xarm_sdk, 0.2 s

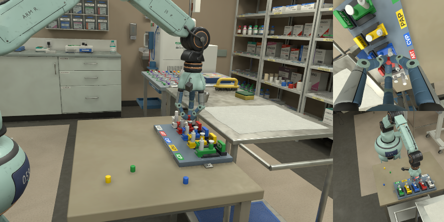R 581 78 102, -1 0 -100, -56 83 0, 9, tips 0 -12 146, 11 6 147, -11 6 146. Base. Camera 262 -757 374, 26 92 -28, 96 -26 4
arm.set_servo_cartesian([580.5, 78.1, 101.7, 179.9, -0.5, -145.9])
arm.set_gripper_position(52)
arm.move_thumb(0.0, -11.7, 146.5)
arm.move_index(10.6, 6.3, 146.6)
arm.move_middle(-11.2, 6.3, 145.9)
base.move(0.0, 0.0, 0.0)

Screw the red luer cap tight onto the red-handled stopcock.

arm.set_servo_cartesian([577.8, 105.8, 101.7, 179.5, 0.1, -123.4])
arm.set_gripper_position(0)
arm.move_thumb(0.0, -0.9, 141.3)
arm.move_index(-3.1, -2.5, 138.6)
arm.move_middle(0.8, -0.6, 139.1)
base.move(0.1, 0.0, 0.0)
